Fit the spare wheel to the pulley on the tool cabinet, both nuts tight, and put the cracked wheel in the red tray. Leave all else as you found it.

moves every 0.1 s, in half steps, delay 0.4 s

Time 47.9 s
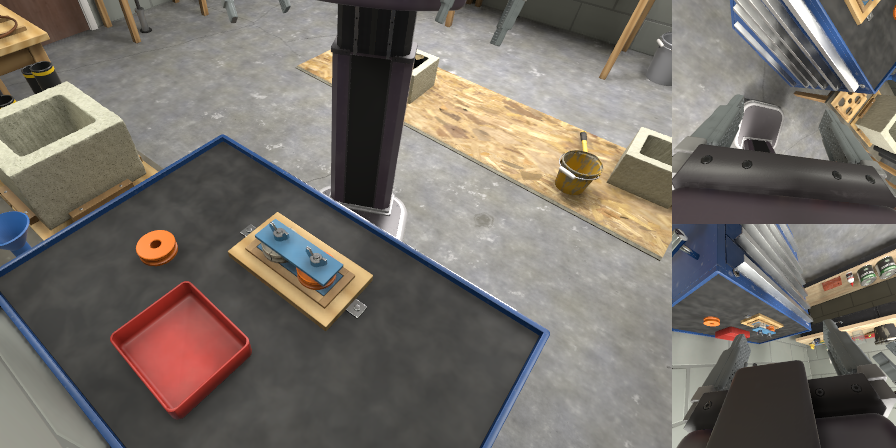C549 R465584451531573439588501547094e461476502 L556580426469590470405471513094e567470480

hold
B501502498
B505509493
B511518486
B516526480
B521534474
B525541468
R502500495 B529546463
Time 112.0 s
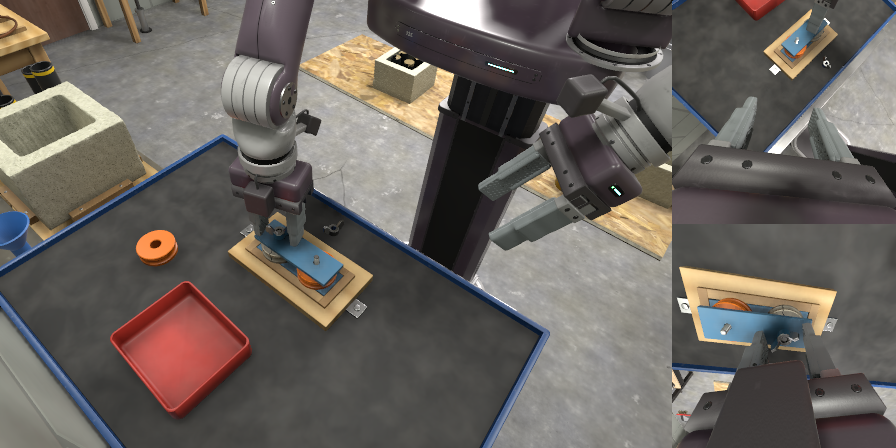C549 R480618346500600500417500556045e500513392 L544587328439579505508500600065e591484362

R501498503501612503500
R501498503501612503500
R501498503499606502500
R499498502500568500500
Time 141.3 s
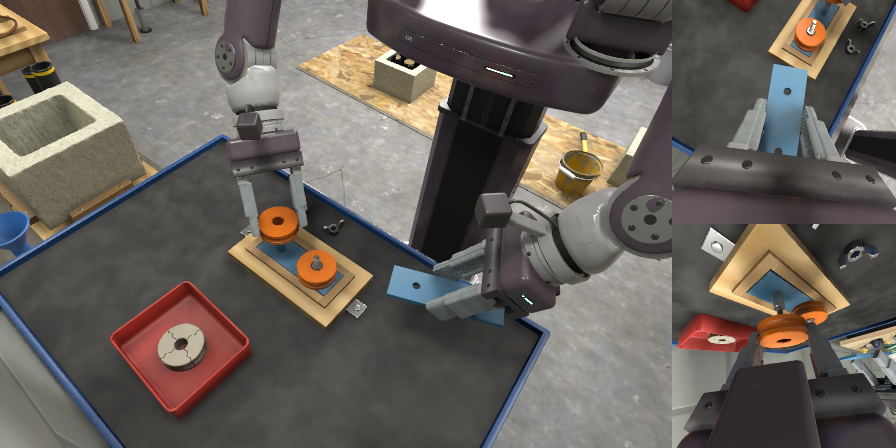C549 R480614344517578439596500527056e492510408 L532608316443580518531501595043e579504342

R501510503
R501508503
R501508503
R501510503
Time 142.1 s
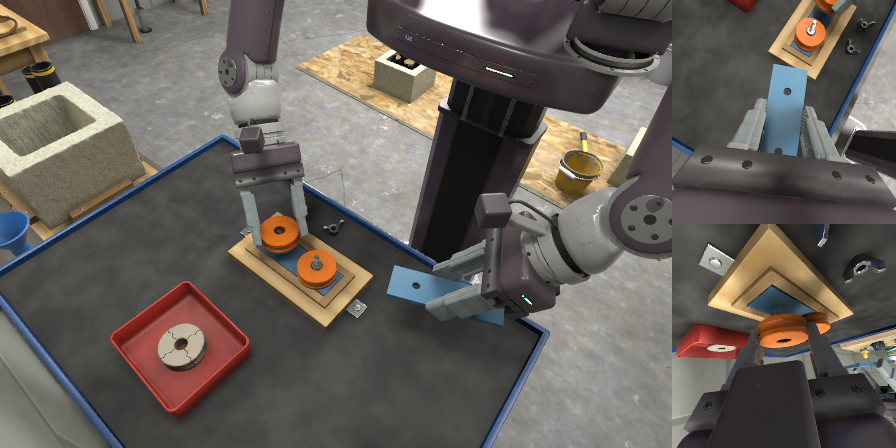C549 R480619344517578439596500527056e491514407 L532608316443580518531501595043e579504342

R501510503
R501508503
R500508504
R500510504
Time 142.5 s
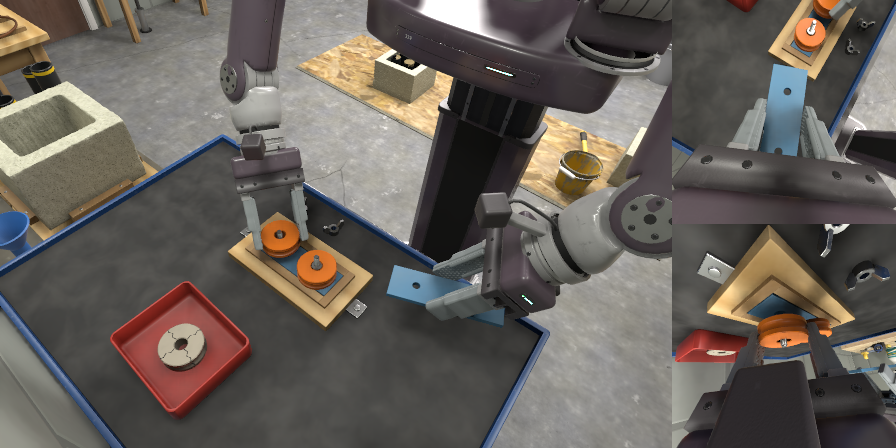C549 R480622344517578439596500527056e490516406 L531608316443580518531501595043e579504342

R501506503
hold
R501498503
hold
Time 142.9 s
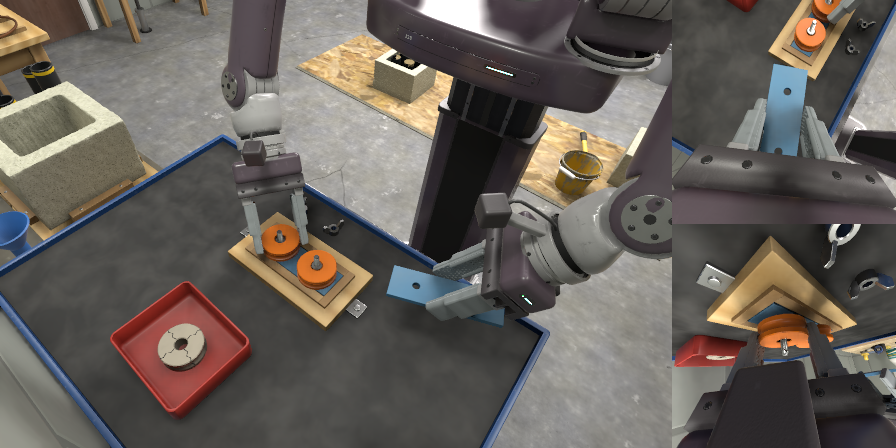C549 R480624344517578439596500527056e490518405 L532608316443580518531501595043e579504342

R501498503500500500514
hold
hold
R499486508
R497468516
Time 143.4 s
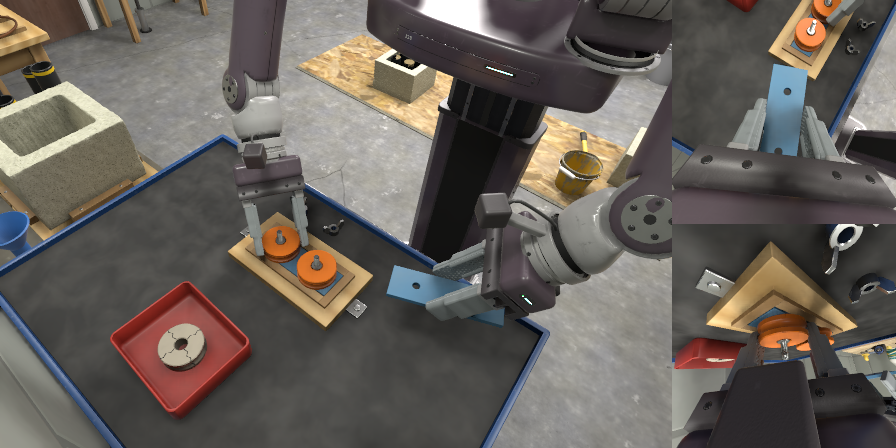C549 R480624344517578439596500527070e490518405 L532608316443580518531501595043e579504342

R495450526500498500500
R493436534499494502496
R499444535501478507500
R507464534505456518495
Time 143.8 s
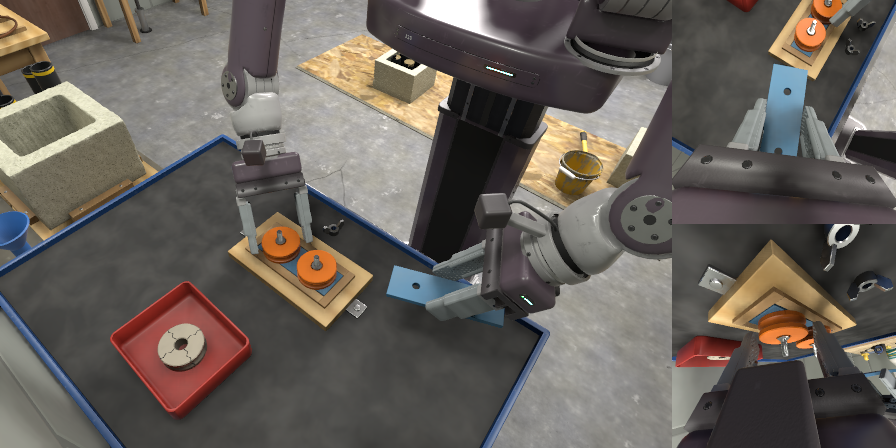C549 R480621346517578439596500526070e490515407 L531608316443580518531501595043e579504342

R512486532506434525500 L490498507500502500500
R516502532506420529496 L475500515500506500500
R516510532507412534500 L454500529500512500500
R516510532508410535495 L433502540500518500500
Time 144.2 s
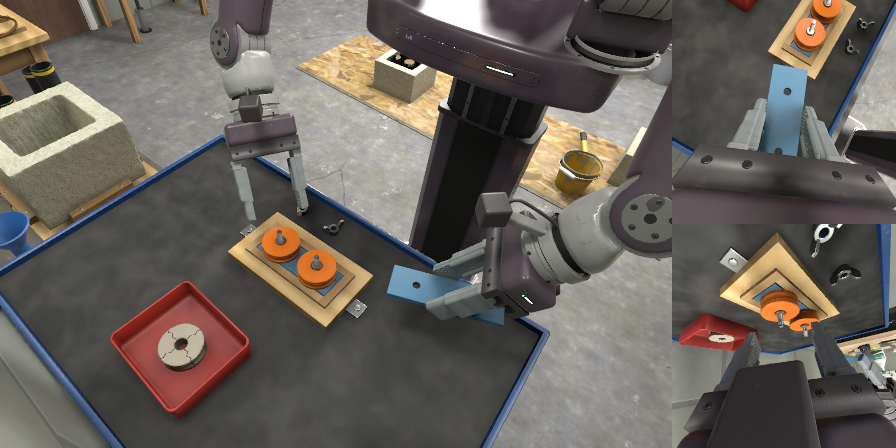C549 R480610353521580444590506543060e490505412 L532608316443580518531501595043e579504342

R514510533508410535500 L421502548500522500500
R512510532508410535495 L415502551502522501500
R512510532508410535500 L415502551501522503500
R510510531507410534495 L415504551499524502500
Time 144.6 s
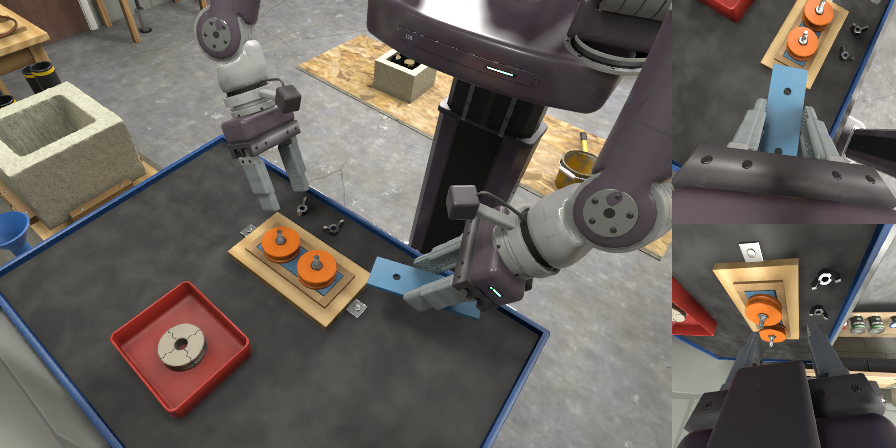C549 R483612359530589465544520588051e490503409 L522609321445580523539500592043e573506343

R509508528507412534500 L420504549499522502500
R507506527509416533500 L429504545501518503500
R507506523506428529500 L443506538501512503500
R506504516503448521500 L460510530500506500500
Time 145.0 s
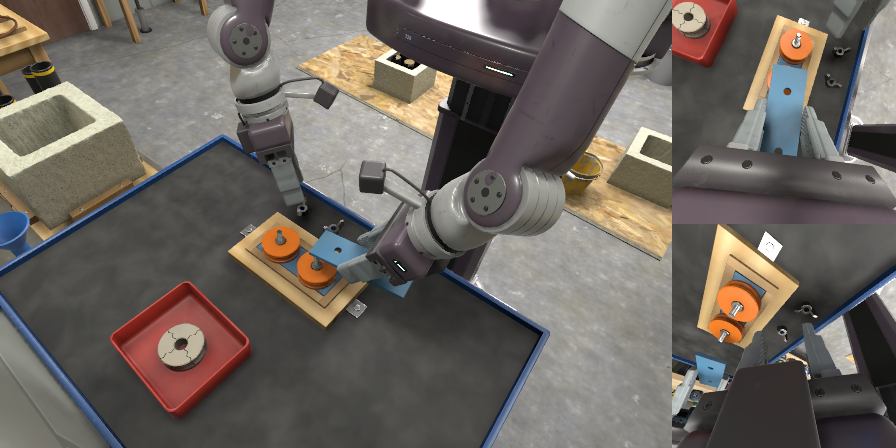C549 R485614365520597488473517595041e495502406 L503611332450580533555500584043e560510347

R505500509503470512500 L469512525500502500500
R502498505 L475514521
R501500503500498500500 L484508515
R502500501500500500500
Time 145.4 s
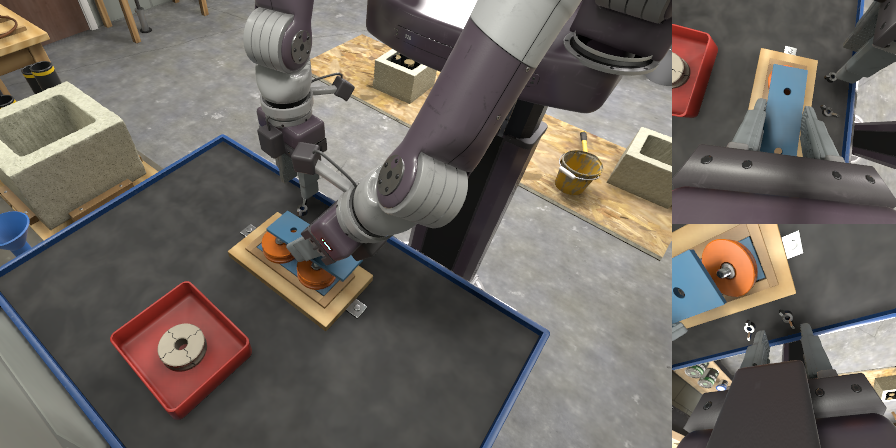C549 R486616370502600499427502568041e502500404 L490613340454580538563499578043e551515350

R502498501
hold
hold
hold
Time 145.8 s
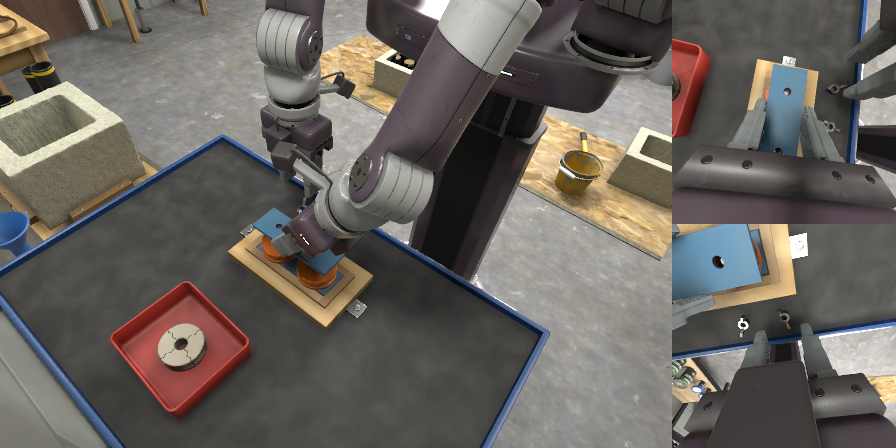C549 R486616370500600500423500564041e503500403 L486616343454580538563500578043e548518351

L501498503
L501502503
L502506501
L502508501
L502508501
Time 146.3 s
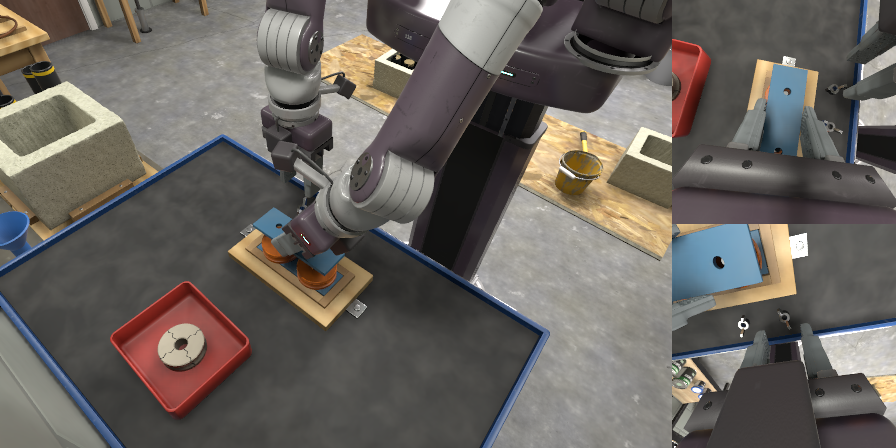C549 R486616370500600500423500564041e503500403 L486616343453580538563500578043e548518351

L501508503
L501508503
L502508501
L502508501
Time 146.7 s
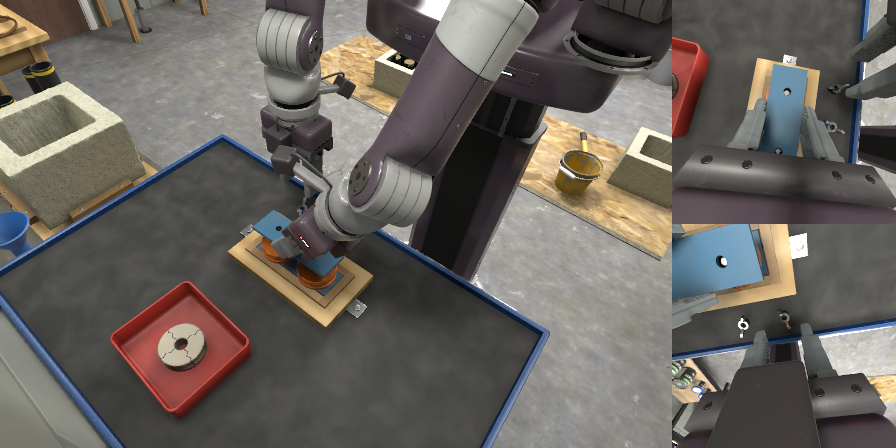C549 R486616370500600500423500564041e503500403 L486618343454580538563499578043e548519351

L504508502
L504508502
L502506501
L501502503
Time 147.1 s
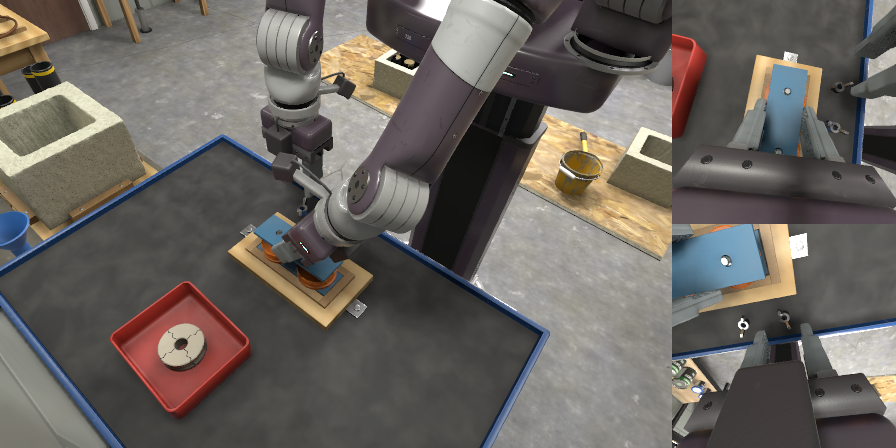C549 R486616370500600500423500564041e503500403 L486620343454580538563500578043e547521350

hold
hold
L501502503500500500519
hold
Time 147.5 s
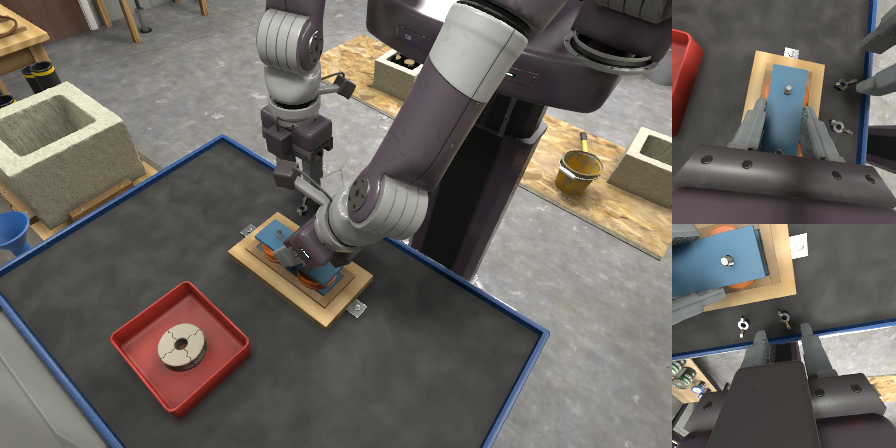C549 R486616370500600500423500564041e503500403 L486622343453580538563500578043e547523350

hold
R501498503
L507488499
L515472491
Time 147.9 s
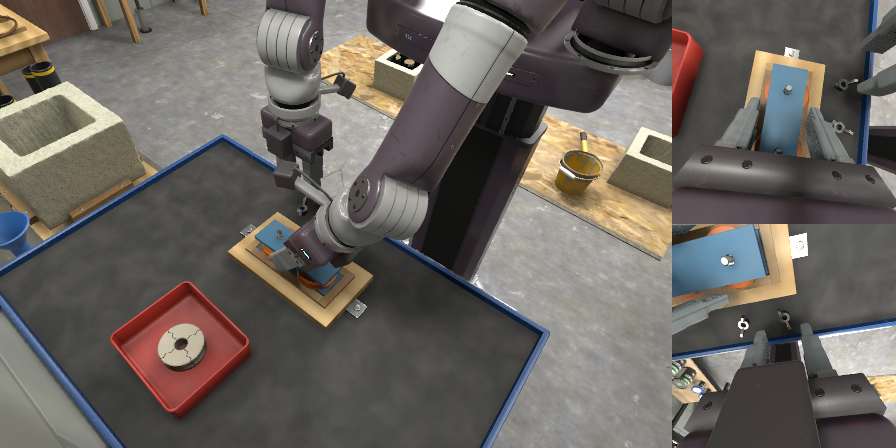C549 R486616370500600500423500564041e503500403 L486623343453580538563500578062e547523350

L525456483
L539444478500498500500
R502504501500492500497 L557440476500490500500
R502516501500478500500 L581444476500480500500
R503528503500462500497 L601448476500470500500
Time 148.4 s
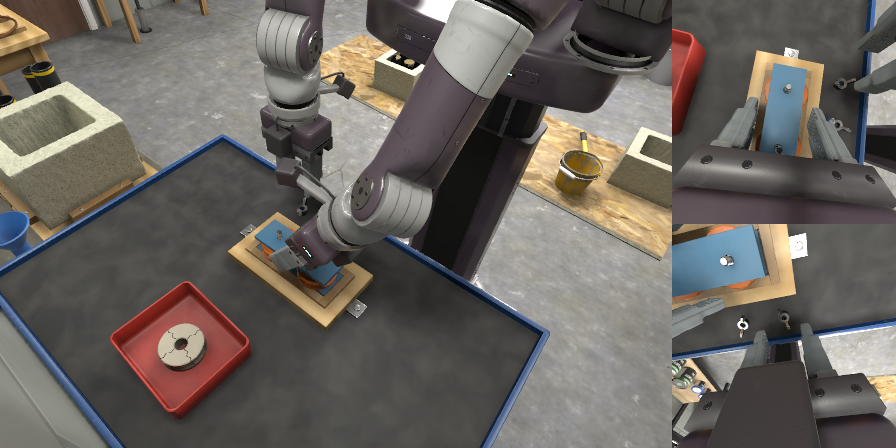C549 R486616370500600500423500564041e503500403 L488619342453580538563500578062e550519349

R503538503500452500500 L615452475502464501500
R503542503498454499500 L619454475502464501503
R501540503498472499500 L619454475500464500500
R499534502499488502500 L614456477501464498500
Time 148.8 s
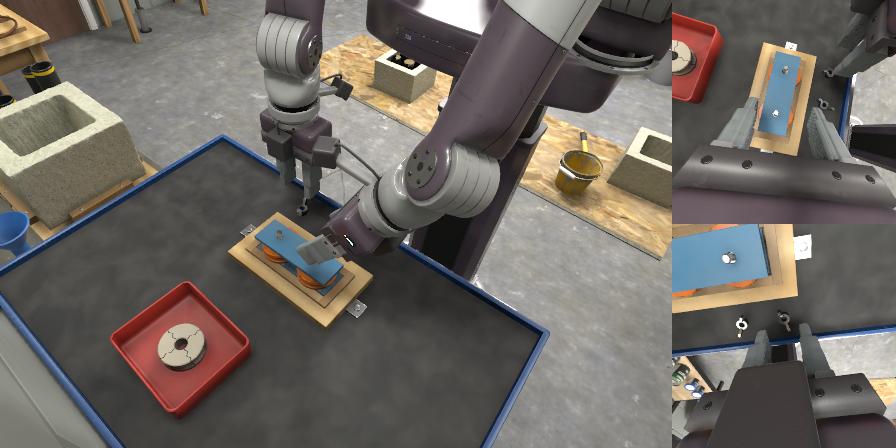C549 R486619370500600500416500555037e502503402 L502607336449580532553501585062e563504350

R501528503 L606458480503466499500
R501518503 L589466483501472498500
R501508503 L562476489501482498500
R499502502500500500463 L537486495501490498500
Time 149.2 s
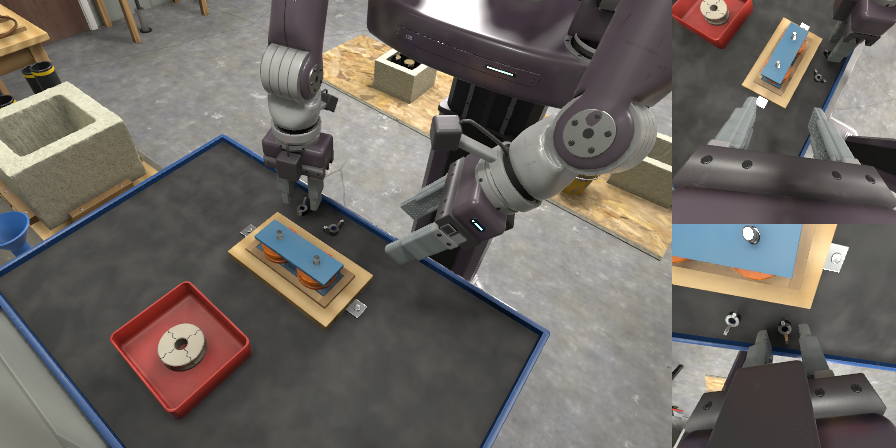C549 R486628370501600500405501530037e500510398 L527596330440579516528501596065e582491355

R499498502 L514494498
hold
hold
L501498503500498500500
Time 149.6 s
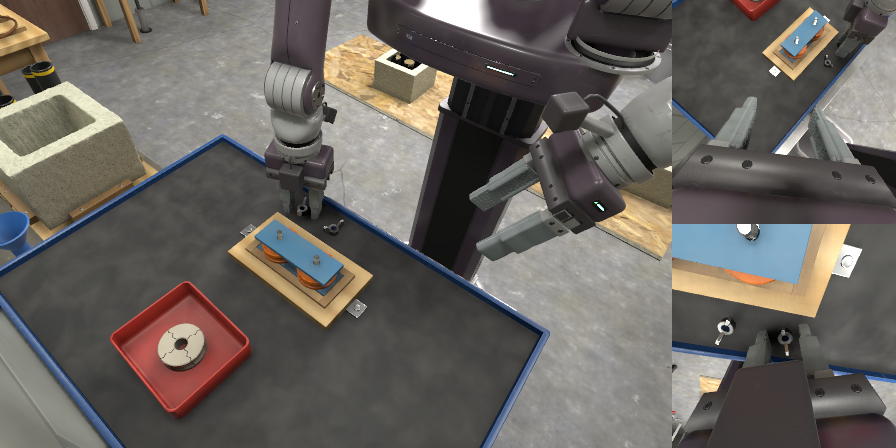C549 R487632370500600500404500529037e500512397 L544590326438578506510500600065e591486360

hold
hold
hold
hold
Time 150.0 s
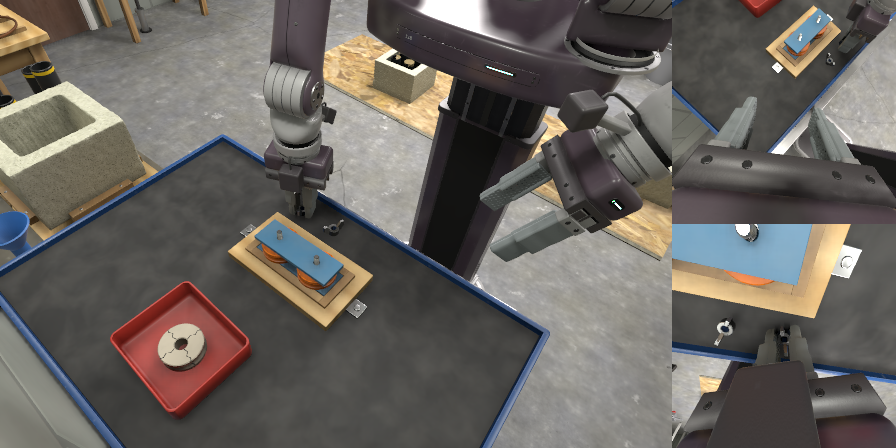C549 R486632370500600500404500529016e500512397 L545590326439579506509500600065e591486360

hold
hold
L500498504
hold
hold
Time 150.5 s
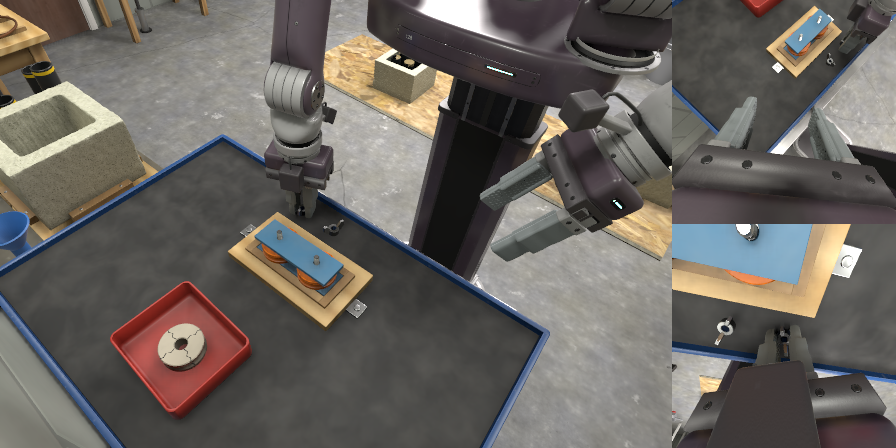C549 R487632370500600500404500529016e500512397 L545590326439579505508500600065e591486360

hold
R499478502498496499500
R499456502498486499500
R501438503500452500500
R500428500500416500500
R497430492500400500500
R494440480500398500500
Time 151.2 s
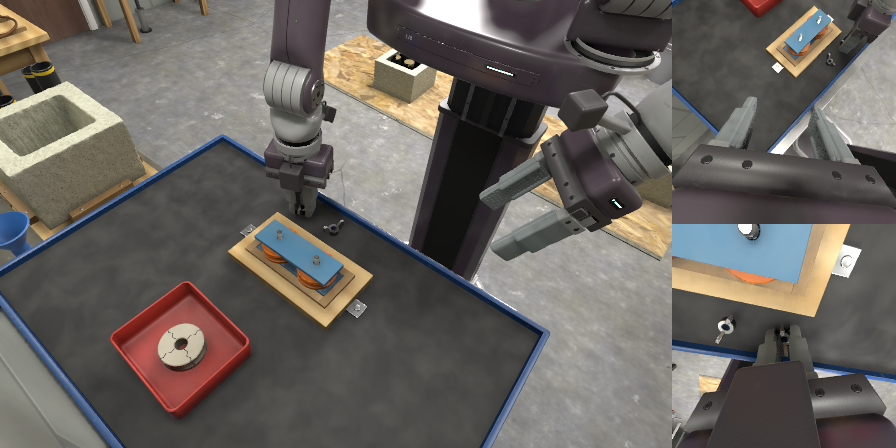C549 R486628370500600500404500526016e501508399 L545590326439579505508500600065e591486360

R488458459500404500500
R483476442501408498500
R480490429500414500500
R478496424497420501500
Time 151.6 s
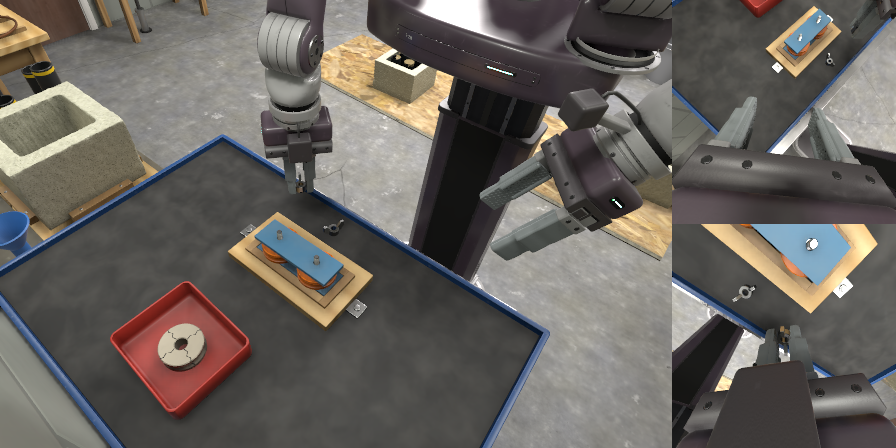C549 R486614369500600499406500466016e503498404 L545590326439579505508500600065e591486360

R483498437497436501500
R489498457498456499500
R494498480498476499500
hold
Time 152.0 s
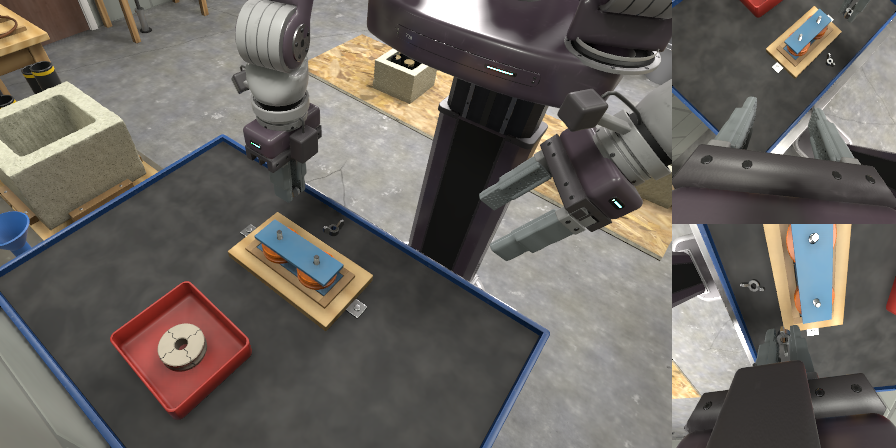C549 R482609355500600501449501414016e502504398 L545590326439579505508500600065e591486360

hold
hold
R501500503
R501504503
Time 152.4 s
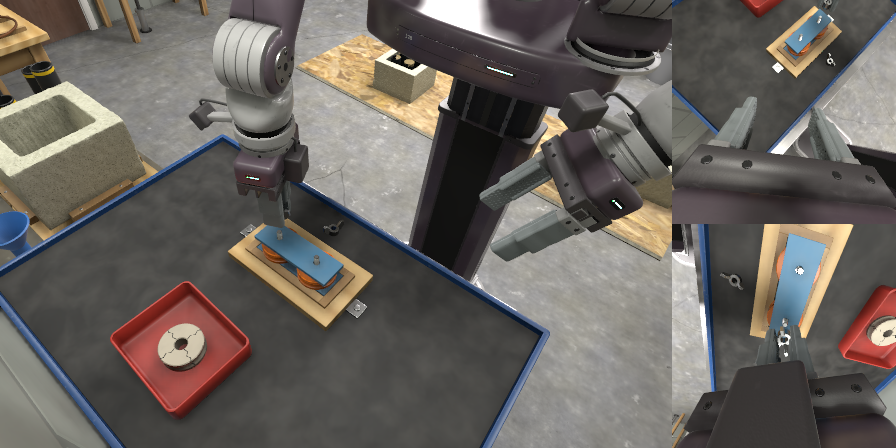C549 R480609346501600500476500403016e501507395 L545590326439579505508500600065e591486360

R501508503
R501510503
R499508502
R498508504499500502500
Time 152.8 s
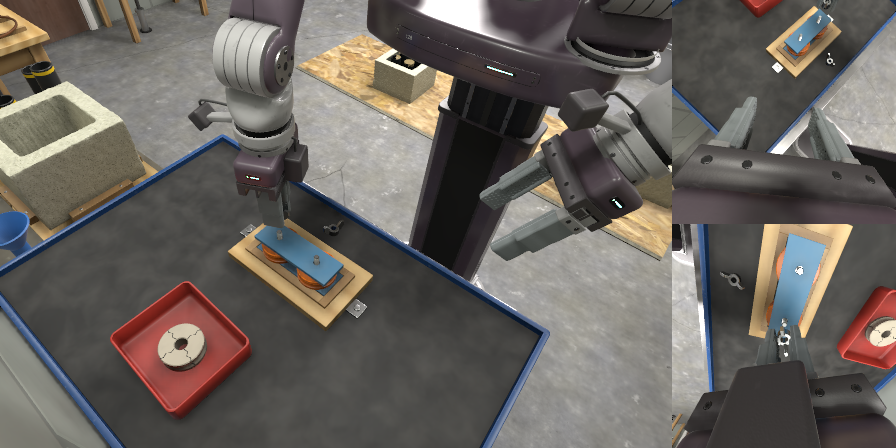C549 R480610346501600500476500403016e501508395 L545590326439579505508500600065e591486360

R500510504
R501510503
R501508503
R499508502500494500500
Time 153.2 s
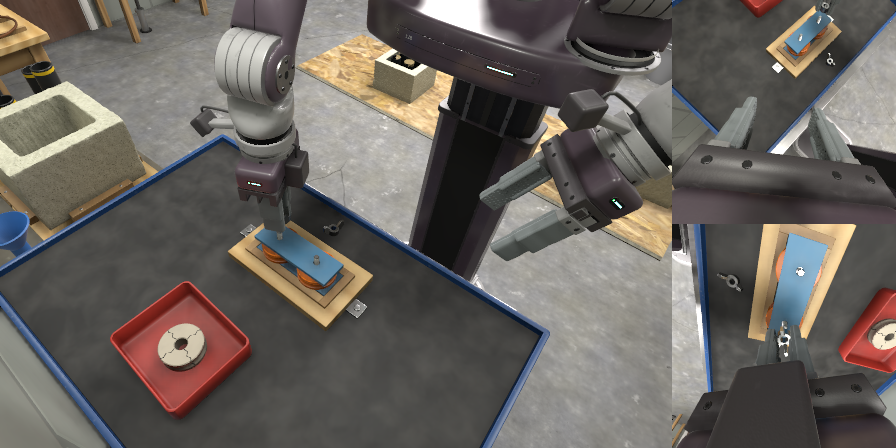C549 R479612346500600500476500403016e501509394 L545590326439579505508500600065e591486360

R499508502500478500500
R501506503500466500500
R501506503500464500500
R501508503500464500500
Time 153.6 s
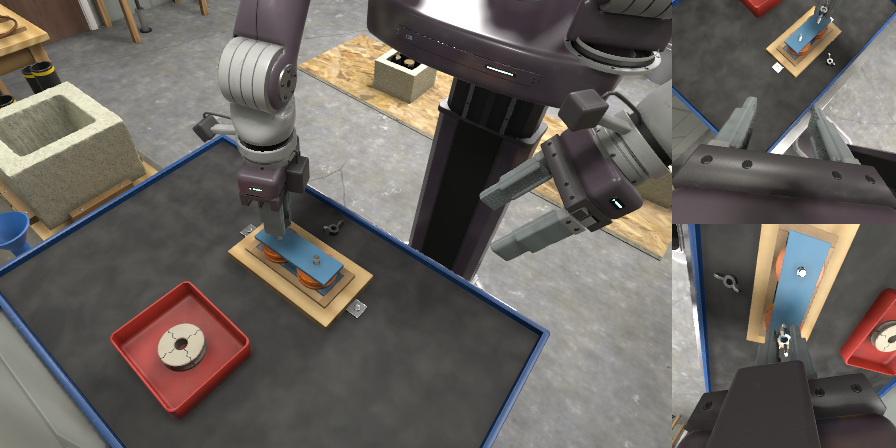C549 R480614347500600500476500403016e501511393 L545590326439579505508500600065e591486360

R499508502498462499500
R501508503498462499500
R501506503500464500500
R501506503500468500500
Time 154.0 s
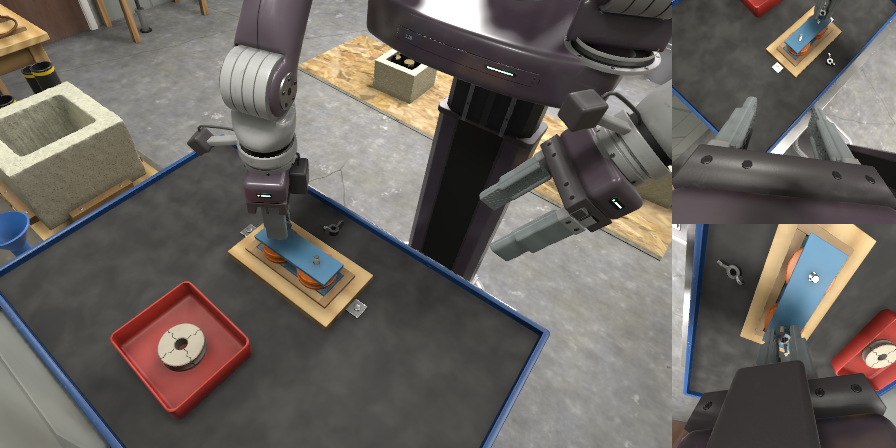C549 R480616347500600500500500400016e500512393 L545590326439579505508500600065e591486360

hold
R501502503500496500500
hold
hold
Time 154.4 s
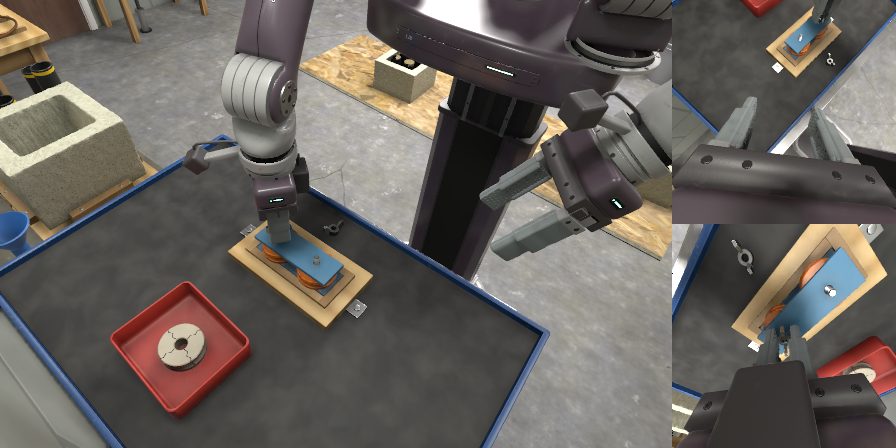C549 R480618346500600500528500404016e500513392 L545590326439579505508500600065e591486360

R501500503500550500500
R501498503500600500500
R501498503500618500500
R501498503499618502500
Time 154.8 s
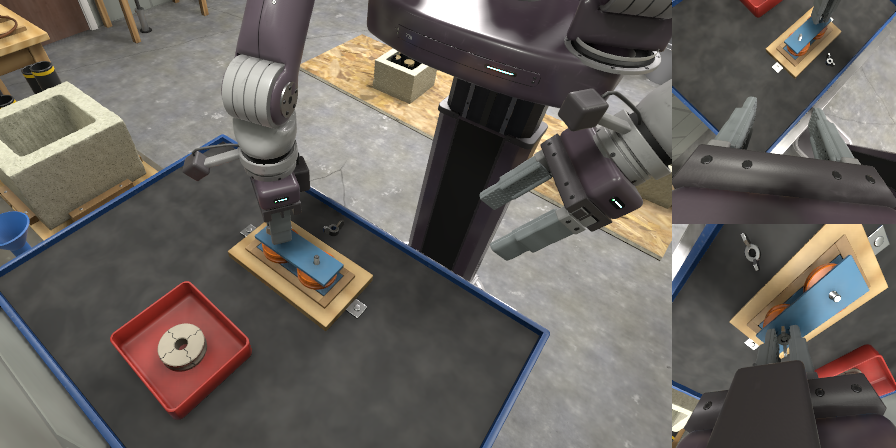C549 R480618346500600500533500406016e500513392 L545590326439579505508500600065e591486360

R501498503499618502500
R501498503500618500500
R499498502500618500500
R499498502500618500500
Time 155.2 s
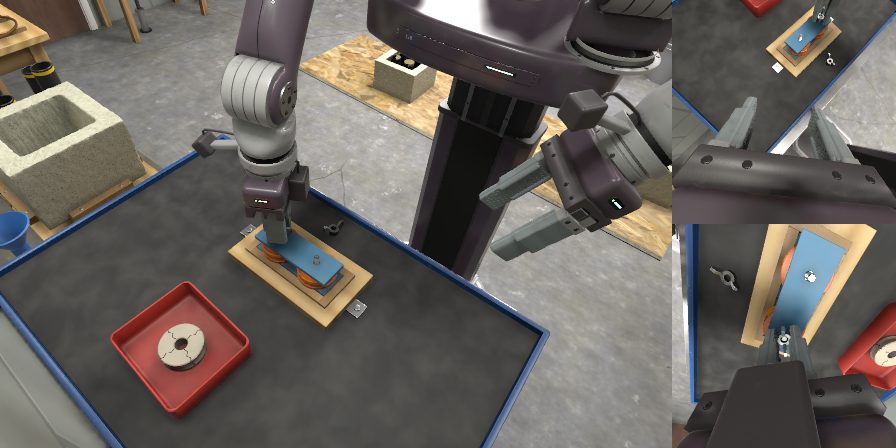C549 R480618347500600500464500407016e500513393 L545590326439579505508500600065e591486360

R499498502500618500500
R499498502500616500500
R499498502499618502500
R499498502501616503500
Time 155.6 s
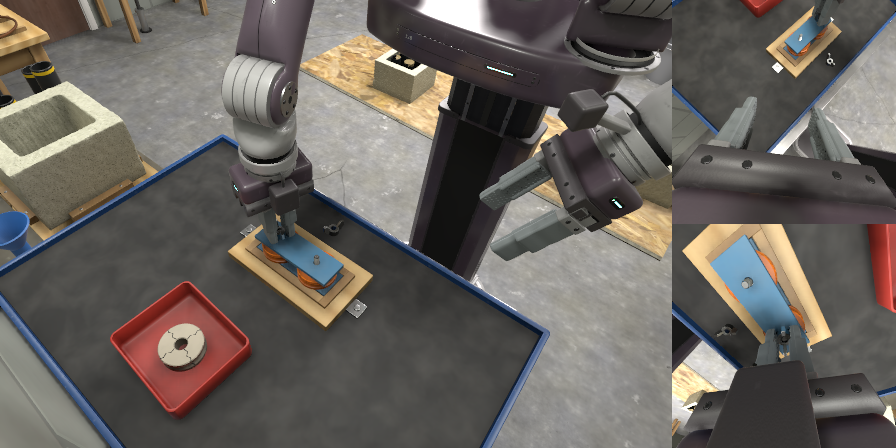C549 R480618347500600500405500470016e500513392 L545590326439579505508500600065e591486360

R501498503500618500500
R501498503500618500500
R501498503500616500500
R501498503499618502500
